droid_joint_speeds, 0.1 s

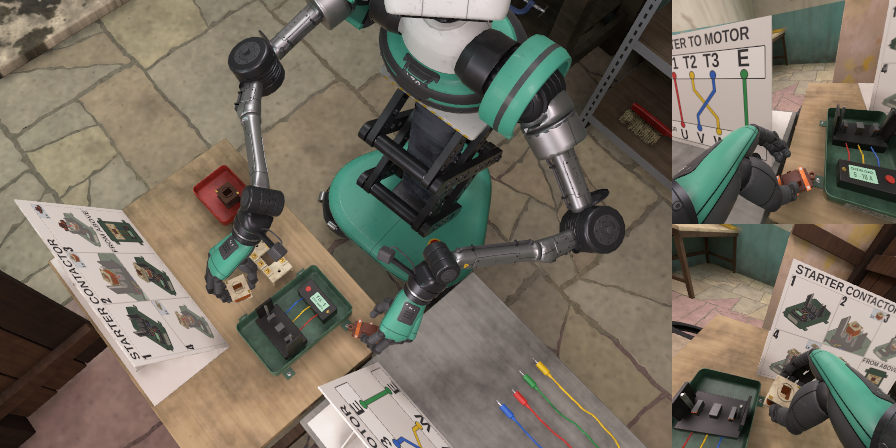R joints 85 12 -72 68 -140 74 -100, 682 18 930, 10 26 -96, 94 -34 0, 35, tips 16 23 124, 21 73 126, 4 73 125, -12 72 122, -27 70 109. L joints 28 59 -22 118 39 -66 75, 549 257 885, 20 -40 -89, -88 -47 1, 35, tips 15 -22 124, 23 -72 125, 6 -72 125, -10 -40 66, -21 -39 59. Torso joints 219. Base. Camera 851 459 2217, -29 -28 -92, -68 74 -1

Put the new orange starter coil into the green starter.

[0.18, -0.39, 0.00, -0.35, 0.16, -0.12, -0.33, 0.79, 0.000, 0.000, 0.000, 0.000, 0.000, 0.000, 0.000, 0.000, 0.000, 0.000, 0.000, 0.000, 0.000, 0.000, 0.000, 0.00, 0.00, 0.00, 0.00, 0.00, 0.00, 0.00, 0.64, 0.000, 0.000, 0.000, 0.000, 0.000, 0.000, 0.000, 0.000, 0.000, 0.000, 0.000, 0.000, 0.000, 0.000, 0.000, 0.000, 0.000, 0.000, 0.00]
